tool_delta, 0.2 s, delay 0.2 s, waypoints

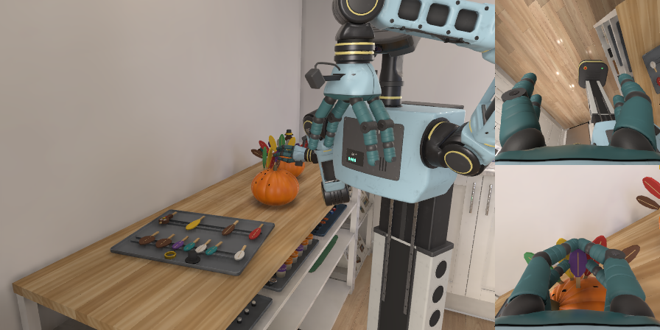R 137 380 1683, -88 3 47, 41 54 74, 0, tips 19 -4 130, 19 6 131, -19 20 131, -19 -18 131. L 164 129 606, 0 100 0, -53 0 85, 112, tips 19 66 131, 19 -66 131, -19 -66 131, -19 66 131. Base. Camera 587, 0 25 97, 100 1 0

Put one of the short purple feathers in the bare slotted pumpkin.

R487500501500500500500t500518489i500470480m500467483r500532483 L500500500 B500500500
